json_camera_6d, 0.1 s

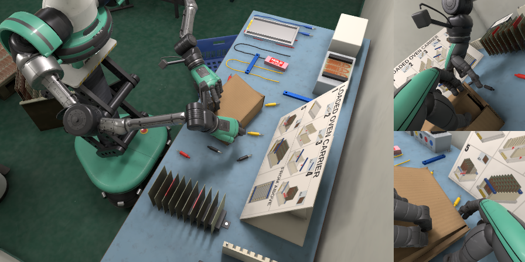R 91 -3 1089, -5 22 97, 100 9 3, 80, tips 15 -1 125, 24 93 126, 7 94 126, -10 40 66, -22 39 59. L 42 -85 1103, 24 82 53, -45 -39 80, 41, tips 15 -18 125, 23 -74 125, 6 -74 125, -10 -41 66, -21 -40 60. Base. Camera 961, -3 -57 -82
{"right": {"position": [0.091, -0.003, 1.089], "rotation": [0.081, -0.972, 0.221, 0.996, 0.090, 0.029], "gripper": 0.080, "thumb": [0.015, -0.001, 0.125], "index": [0.024, 0.093, 0.126], "middle": [0.007, 0.094, 0.126], "ring": [-0.010, 0.040, 0.066], "little": [-0.022, 0.039, 0.059]}, "left": {"position": [0.042, -0.085, 1.103], "rotation": [-0.860, 0.430, -0.276, -0.451, -0.387, 0.804], "gripper": 0.041, "thumb": [0.015, -0.018, 0.125], "index": [0.023, -0.074, 0.125], "middle": [0.006, -0.074, 0.125], "ring": [-0.010, -0.041, 0.066], "little": [-0.021, -0.040, 0.060]}, "base": [0.000, 0.000, 0.000]}

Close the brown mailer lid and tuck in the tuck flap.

{"right": {"position": [0.094, -0.001, 1.088], "rotation": [0.076, -0.972, 0.221, 0.996, 0.085, 0.035], "gripper": 0.077, "thumb": [0.015, -0.001, 0.125], "index": [0.024, 0.088, 0.126], "middle": [0.007, 0.094, 0.126], "ring": [-0.010, 0.040, 0.065], "little": [-0.022, 0.039, 0.059]}, "left": {"position": [0.036, -0.081, 1.115], "rotation": [-0.861, 0.429, -0.273, -0.478, -0.501, 0.722], "gripper": 0.025, "thumb": [0.015, -0.023, 0.124], "index": [0.024, -0.072, 0.125], "middle": [0.006, -0.073, 0.125], "ring": [-0.010, -0.041, 0.066], "little": [-0.021, -0.040, 0.060]}, "base": [0.000, 0.000, 0.000]}
